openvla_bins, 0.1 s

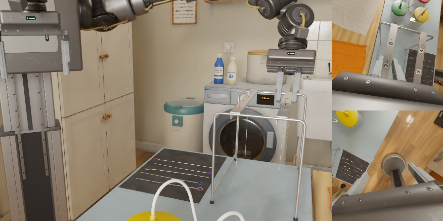R -273 -83 684, 1 97 24, -92 10 -37, 110. L 294 -32 796, -20 95 -23, -92 -10 38, 24. Camera 1263, -1 -97 -24

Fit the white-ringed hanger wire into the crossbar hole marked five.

128 128 128 128 128 128 255 128 123 127 128 128 128 57
